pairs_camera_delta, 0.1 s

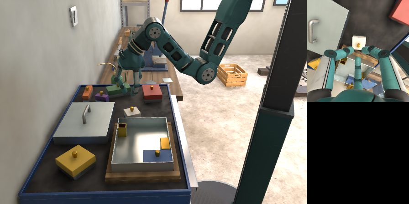R -85 -46 881, -7 88 46, 100 8 0, 25, tips 0 -21 153, 18 10 152, -18 10 152. Base. Camera 1485, 0 -87 -49

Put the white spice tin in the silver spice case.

position x=+0 y=+5 z=+2 grip=+1 thumb thumb_x=+0 thumb_y=+0 thumb_z=+0 index index_x=+0 index_y=+0 index_z=+0 middle middle_x=+0 middle_y=+0 middle_z=+0 | base forward=+0 left=+0 turn_left=+0.0
